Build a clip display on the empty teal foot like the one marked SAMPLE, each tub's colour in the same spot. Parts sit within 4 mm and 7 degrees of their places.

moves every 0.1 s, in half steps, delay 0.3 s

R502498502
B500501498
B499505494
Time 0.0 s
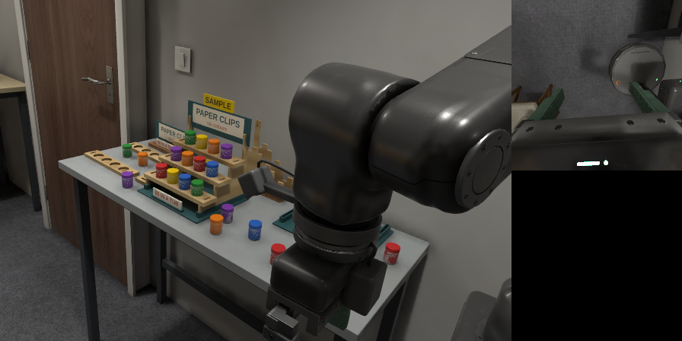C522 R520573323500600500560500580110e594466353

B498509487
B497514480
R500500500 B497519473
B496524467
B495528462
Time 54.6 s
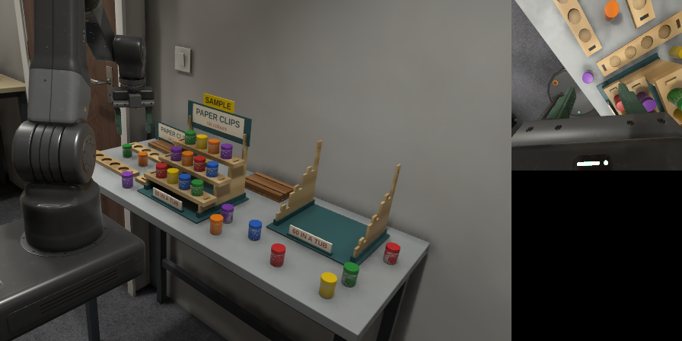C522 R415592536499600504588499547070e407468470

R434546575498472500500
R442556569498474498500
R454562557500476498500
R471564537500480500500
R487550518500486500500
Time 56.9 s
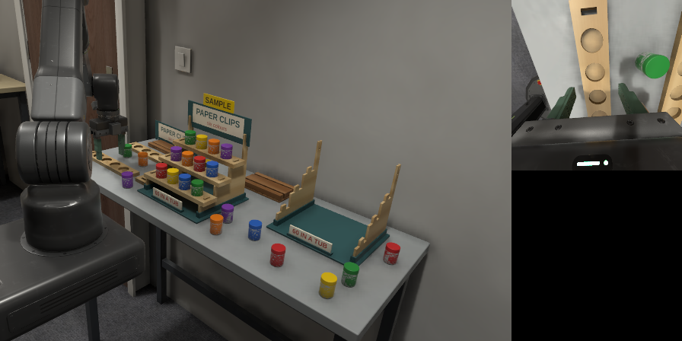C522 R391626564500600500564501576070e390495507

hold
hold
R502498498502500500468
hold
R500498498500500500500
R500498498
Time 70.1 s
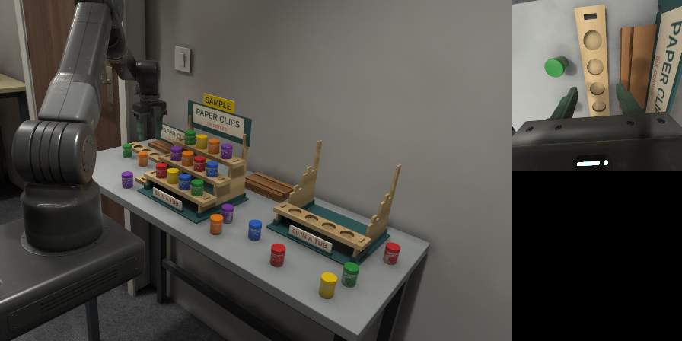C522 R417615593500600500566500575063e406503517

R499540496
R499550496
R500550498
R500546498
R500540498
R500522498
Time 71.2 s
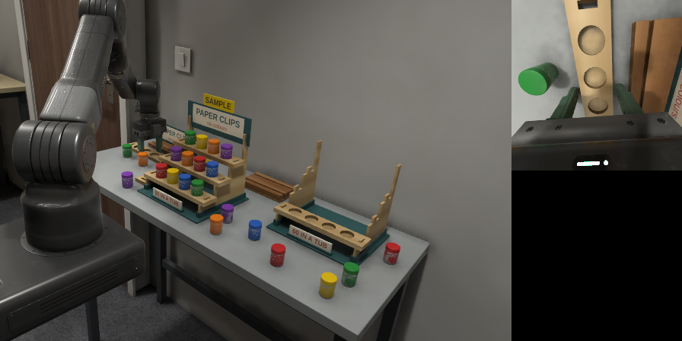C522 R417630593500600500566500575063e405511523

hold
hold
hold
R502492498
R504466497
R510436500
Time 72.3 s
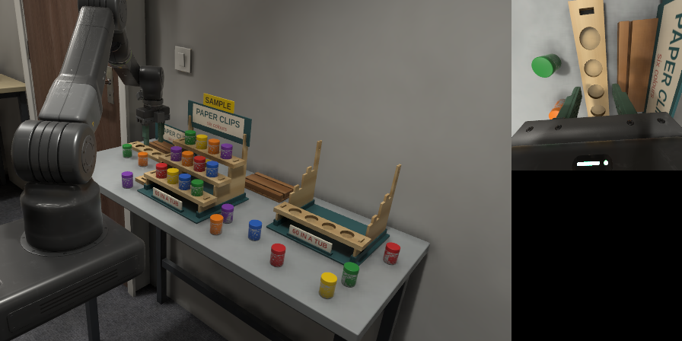C522 R423614594500600500566500575037e409504518

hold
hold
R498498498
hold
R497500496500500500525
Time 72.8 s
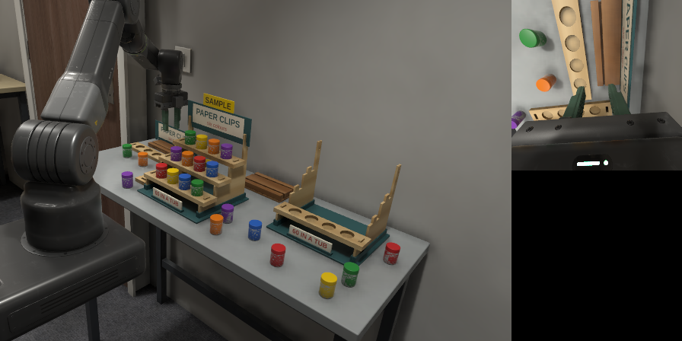C522 R435605594500600500566500575038e415501515

R479508495
R459518494
R442526492
R436532493
R447532494500498500500
R463528495
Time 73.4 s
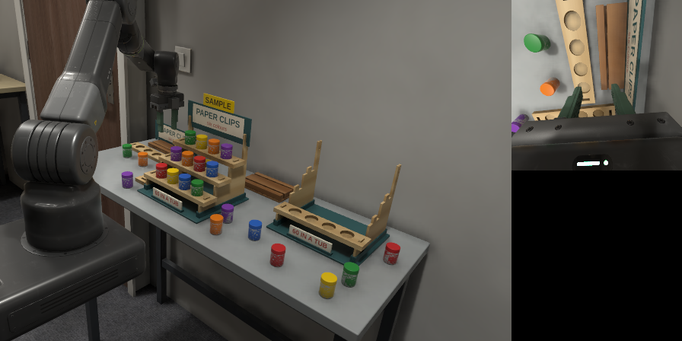C522 R430607594500600500566500575058e413501516

R481516497
hold
hold
R501496496
R501500496
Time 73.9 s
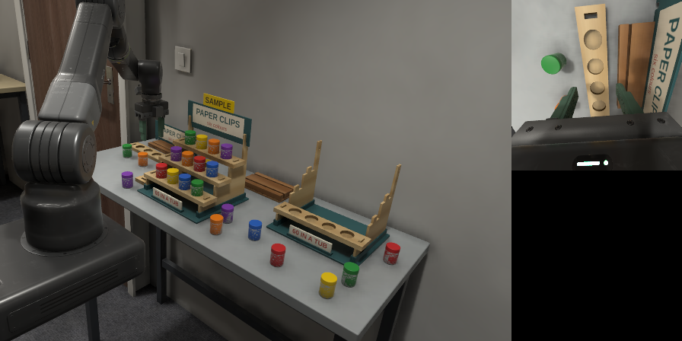C522 R418615593500600500565500576063e407504517

R502518498
R502538498
R500550498
R500552498
R500548498502500502500
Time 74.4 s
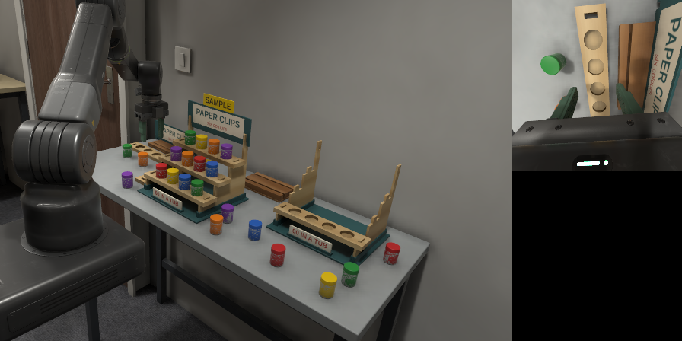C522 R418617593500600500565500576063e407506519

R499540496
R501522496
hold
hold
hold
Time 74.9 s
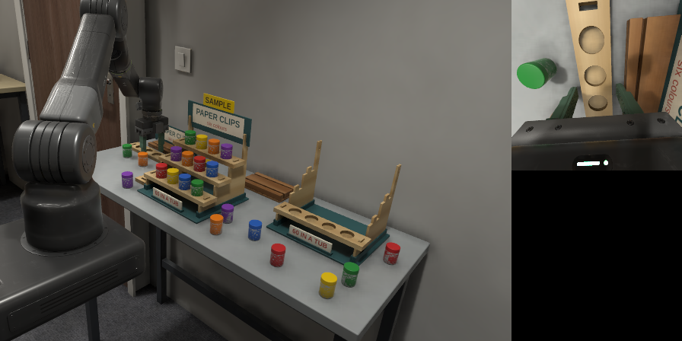C522 R418630593499600500565500576063e407511523

hold
R500498500
R498498500
hold
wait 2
R500498498500500500475
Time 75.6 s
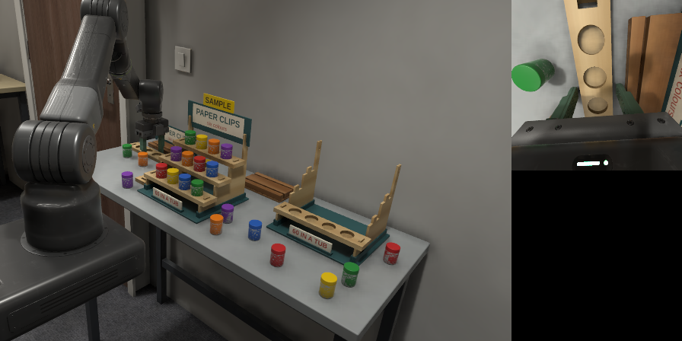C522 R418631593499600500565500576063e407512523

hold
hold
hold
hold
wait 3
R502480498
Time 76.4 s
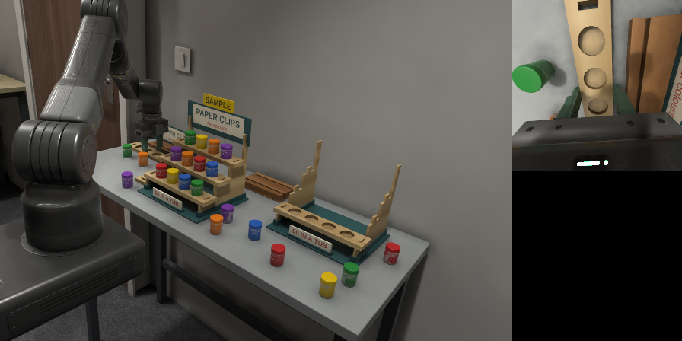C522 R418631593499600500565500576049e406512523

R506450499
R521424503
R542412508
R562416507
R577424503
R584434494
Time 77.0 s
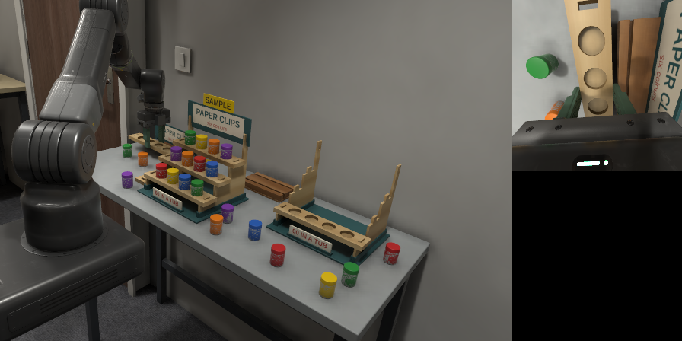C522 R423617594499600500565500576050e409505519

R589438485
R589444475
R590448468
R589452460500498498500
R588454452
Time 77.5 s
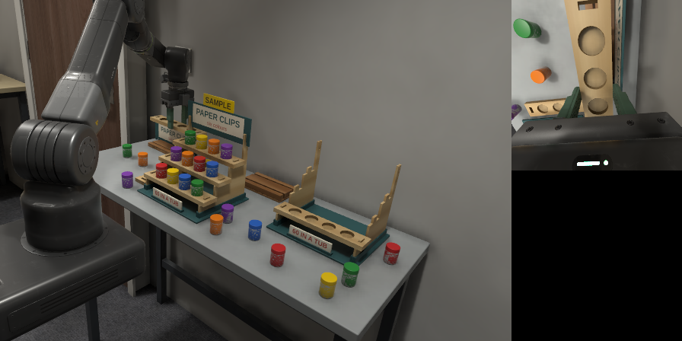C522 R443601593499600500565500576050e418500514

R587458447
R584462443
R582462439
R581464433
R581468431
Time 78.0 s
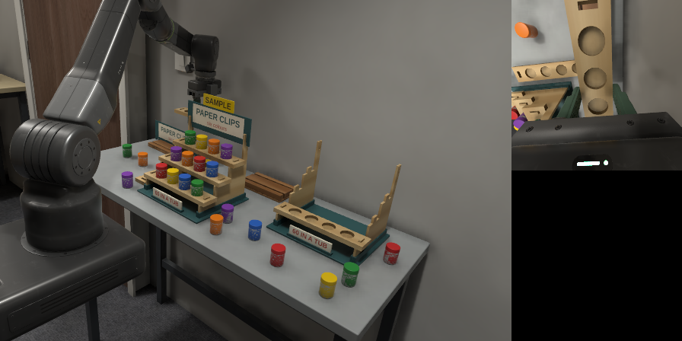C522 R469588580500600500565500576050e432491504

R578470430500500500500
R576472428
R574474424
R574476424
R573478422
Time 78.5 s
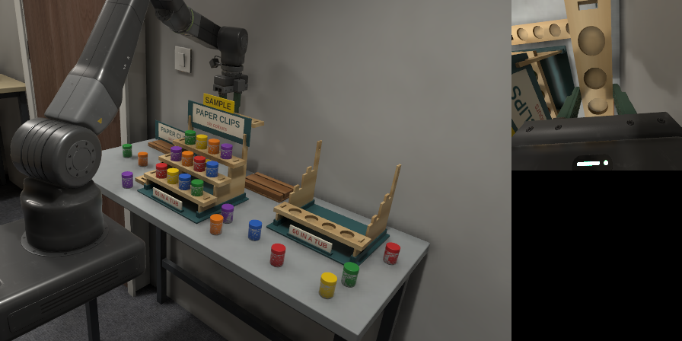C522 R489580564500600501564500576050e439486495

R573480420
R571482419
R569486419
R566488417500498500500
R566490415
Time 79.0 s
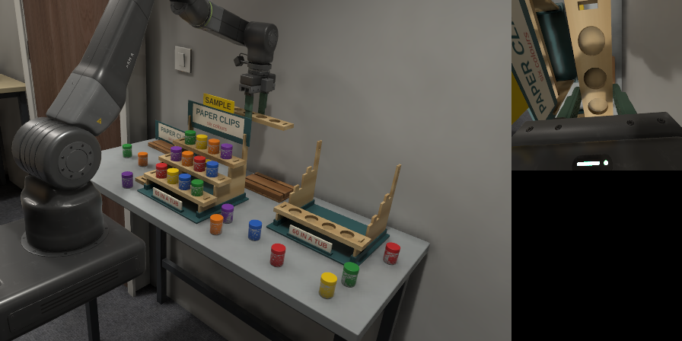C522 R509575543499600501564500576050e447481484

R566494415
R566498415
R566502415
R564506414
R562512414
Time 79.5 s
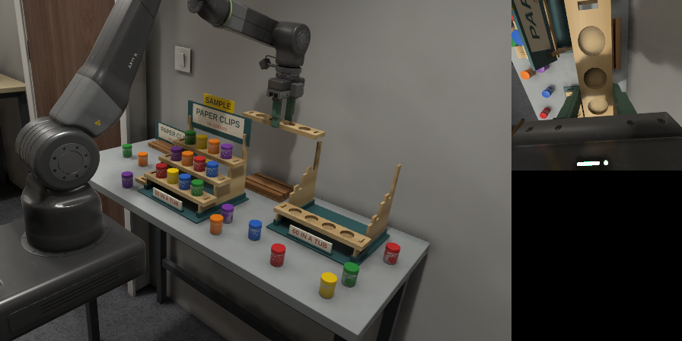C522 R529573518499600501564500577050e456479472

R560518414
R558526416
R557538419
R553550423
R545564435
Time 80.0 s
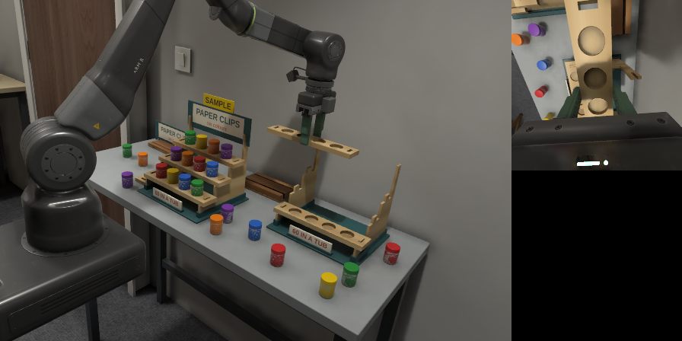C522 R545576497499600501564500577050e465481466

R534578446
R523582462
R511574480500498498500
R501550492
R497520496
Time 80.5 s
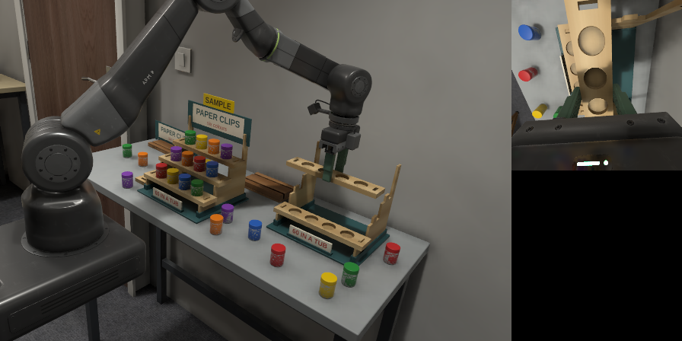C522 R558594479499600501564500577050e478489462

hold
hold
hold
hold
hold
R496498503
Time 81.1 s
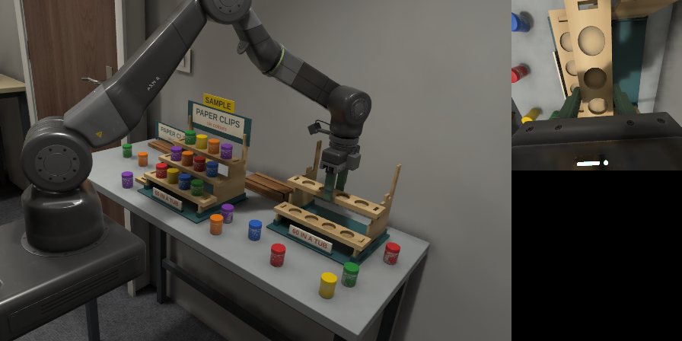C522 R559603478500600501563500578050e483493462

R494498503
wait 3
R500498502
R503500504
R503504506
R501506506
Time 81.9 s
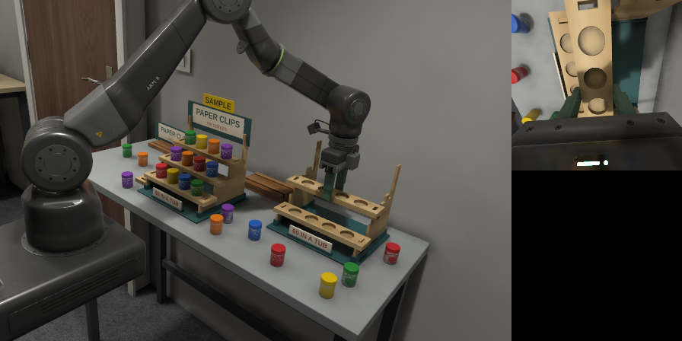C522 R559603478500600501563500578050e483493462

R501506504
R500506502
R498506502
R498508500
R498508500
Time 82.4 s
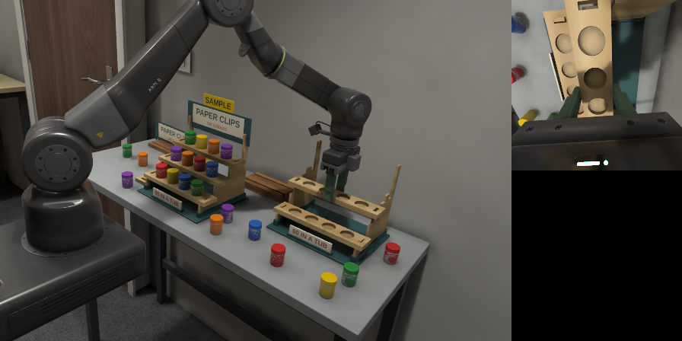C522 R560605479500600501563500578050e484495463

R498508498
R496508501
R496508501
R498508500
R498508498
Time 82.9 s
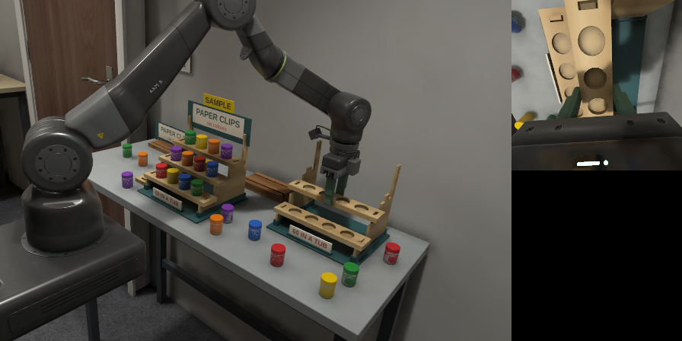C522 R560607479500600501563500578050e485496464

hold
hold
R496498501
hold
R498498500
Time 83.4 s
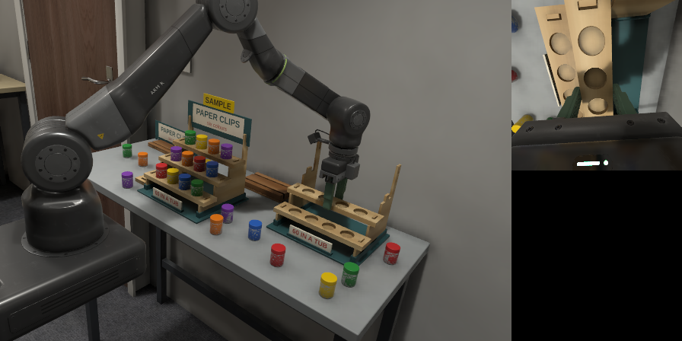C522 R560610479500600501563500578050e486497464

hold
R498500500500500500515
hold
hold
hold
R498496498
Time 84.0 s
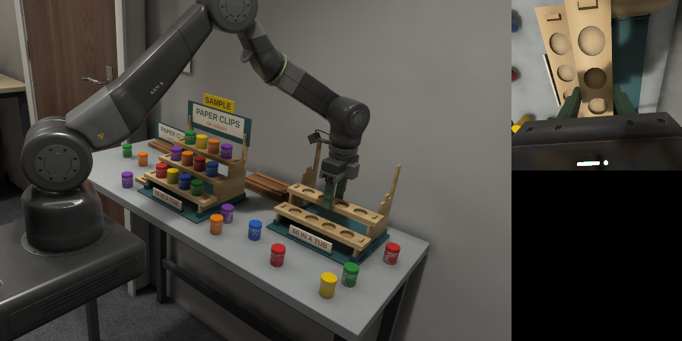C522 R560610479500600501563500578052e486497464

R498470498500502500500
R496438501
R486412514500510500500
R472404530500520500500
R456412547500526500500
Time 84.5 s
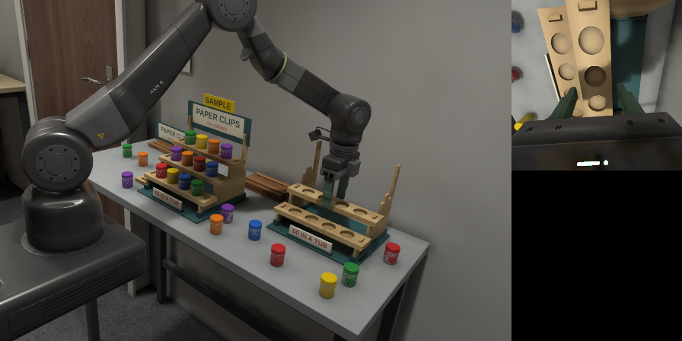C522 R560606479499600501564500577065e485496464

R446426561500528500500
R438438570500528500500
R432448575500528500500
R428456575500528502500
R426462576500528502500
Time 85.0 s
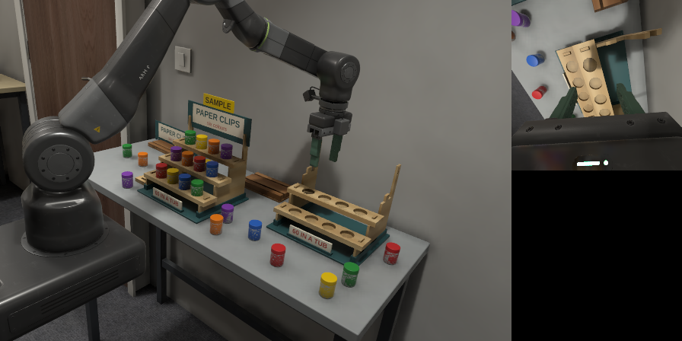C522 R549583493500600501580499560065e469484465

R424468576500530500500
R422472576500530500500
R420478575500528500500
R418482575500528500500
R416488573500528502500
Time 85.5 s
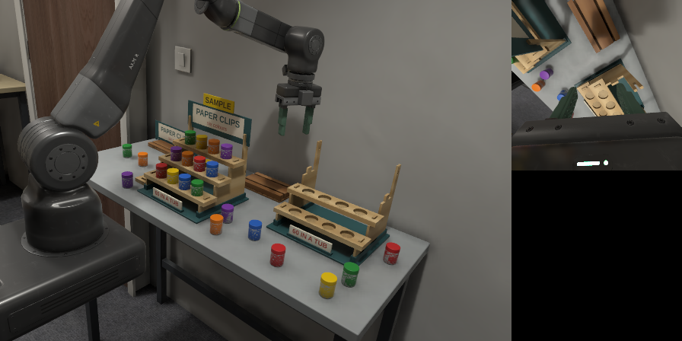C522 R529573514500600500593500536065e455478470

R416490573500528502500
R416494571500528500500
R413498570502528500500
R413504568502528500500
R413510566500530500500
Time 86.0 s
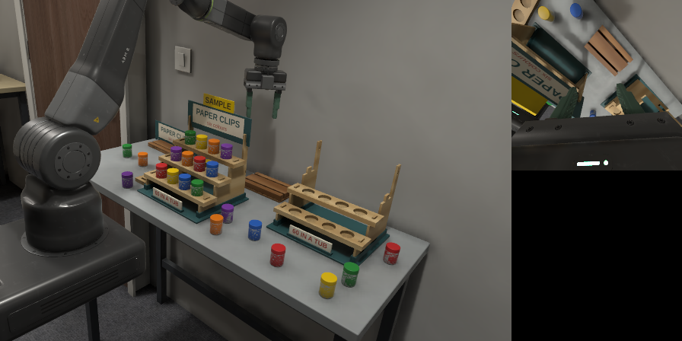C522 R507570534500600500599500511065e444476476

R413516566500530502500
R412522564502528502500
R414528559502528500500
R414536557500528500500
R417548553500528502500
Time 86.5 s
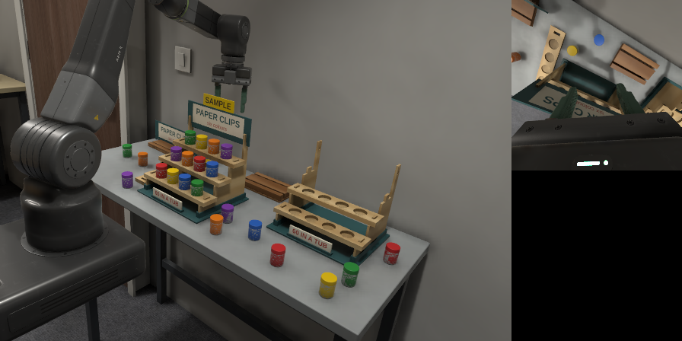C522 R483574553500600500599500484065e435477483

R422558548500528502500
R432570543500528500500
R441580535502528500500
R455592525502528500500
R470598517502528502500
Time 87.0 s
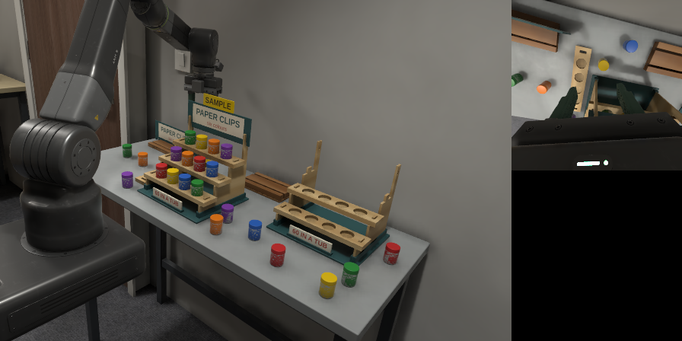C522 R463586566500600499592500461065e428481492

R485590508500524502500
R496574499500518500500
R499544496502510500500
hold
R500498498
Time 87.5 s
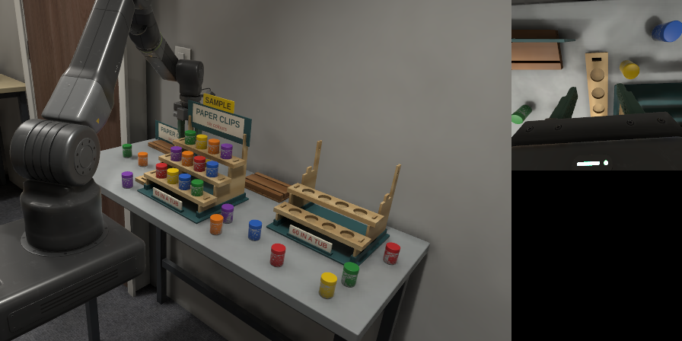C522 R454611572500600499579500439065e426492506

R500498498500500500500
hold
hold
hold
R501498496
